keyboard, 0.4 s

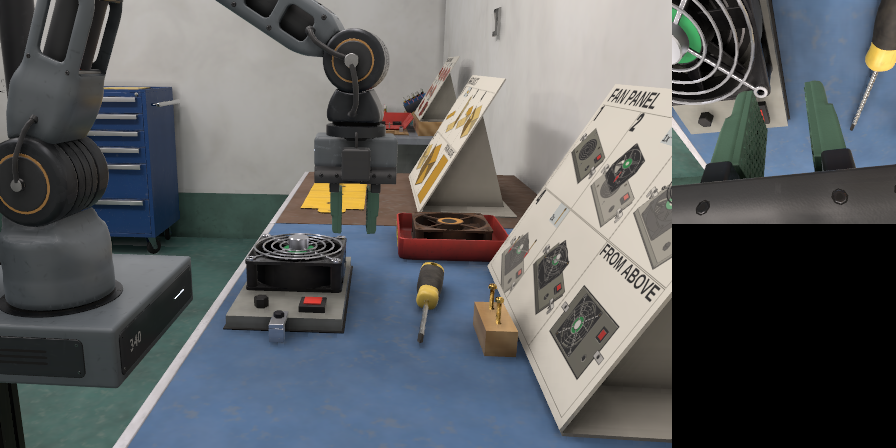R 23 184 732, -1 100 0, 100 1 -1, 30. Base. Camera 288, 0 25 97, 100 -1 0

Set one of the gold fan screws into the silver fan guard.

> d59 f4 s36 q3 x11
